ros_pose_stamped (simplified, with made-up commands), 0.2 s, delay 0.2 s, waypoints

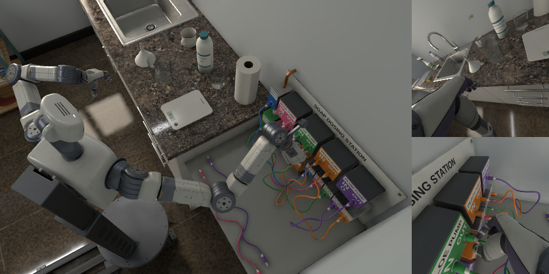R 526 -726 226, 62 -12 -77, -52 -80 -30, 5, tips 15 32 124, 16 60 125, 6 44 69, -10 41 61, -21 39 56. L 402 198 272, 0 0 -100, -100 0 0, 96, tips 15 12 123, 21 -106 124, 4 -106 125, -13 -107 122, -28 -104 102. Base. Camera -152 -688 1375, 42 26 -87, 47 -88 -4
right_pose: {position: {x: 0.5259, y: -0.7265, z: 0.2263}, orientation: {x: -0.888, y: 0.314, z: -0.332, w: 0.049}}
right_gripper: {position: 0.0049}
right_thumb: {thumb_x: 0.0154, thumb_y: 0.0321, thumb_z: 0.1241}
right_index: {index_x: 0.0163, index_y: 0.0605, index_z: 0.1254}
right_middle: {middle_x: 0.0062, middle_y: 0.0436, middle_z: 0.0694}
right_ring: {ring_x: -0.0097, ring_y: 0.0410, ring_z: 0.0615}
right_little: {little_x: -0.0212, little_y: 0.0394, little_z: 0.0557}
left_pose: {position: {x: 0.4020, y: 0.1982, z: 0.2715}, orientation: {x: 0.708, y: -0.707, z: 0.000, w: 0.000}}
left_gripper: {position: 0.0960}
left_thumb: {thumb_x: 0.0151, thumb_y: 0.0120, thumb_z: 0.1231}
left_index: {index_x: 0.0211, index_y: -0.1057, index_z: 0.1242}
left_middle: {middle_x: 0.0040, middle_y: -0.1062, middle_z: 0.1253}
left_ring: {ring_x: -0.0125, ring_y: -0.1069, ring_z: 0.1215}
left_little: {little_x: -0.0281, little_y: -0.1044, little_z: 0.1022}
base: {forward: 0.0000, left: 0.0000, turn_left: 0.000}

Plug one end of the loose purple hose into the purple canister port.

right_pose: {position: {x: 0.5259, y: -0.7265, z: 0.2283}, orientation: {x: -0.887, y: 0.316, z: -0.332, w: 0.050}}
right_gripper: {position: 0.0162}
right_thumb: {thumb_x: 0.0151, thumb_y: 0.0244, thumb_z: 0.1247}
right_index: {index_x: 0.0148, index_y: 0.0686, index_z: 0.1254}
right_middle: {middle_x: 0.0062, middle_y: 0.0441, middle_z: 0.0736}
right_ring: {ring_x: -0.0099, ring_y: 0.0410, ring_z: 0.0636}
right_little: {little_x: -0.0213, little_y: 0.0393, little_z: 0.0580}
left_pose: {position: {x: 0.4022, y: 0.1980, z: 0.2715}, orientation: {x: 0.707, y: -0.707, z: 0.000, w: 0.001}}
base: {forward: 0.0003, left: -0.0002, turn_left: 0.001}
